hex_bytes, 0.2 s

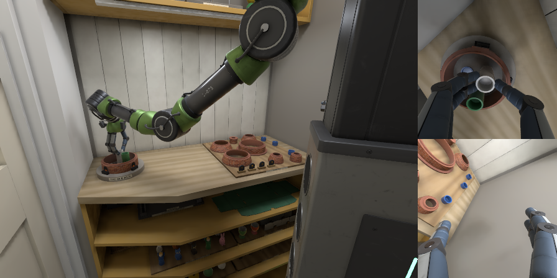R 502 191 842, -4 35 94, 27 -90 35, 126, tips 0 -75 146, 12 74 147, -12 74 147. L -410 330 828, -2 100 -3, 32 3 95, 25, tips 0 20 145, 12 -22 147, -12 -23 147. Base. Camera 1239, 0 32 95, 100 0 0

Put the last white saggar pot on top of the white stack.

8008008008008008000008008008008008008008008008008007FD807800800800EB4800800800800800800800800800800800800
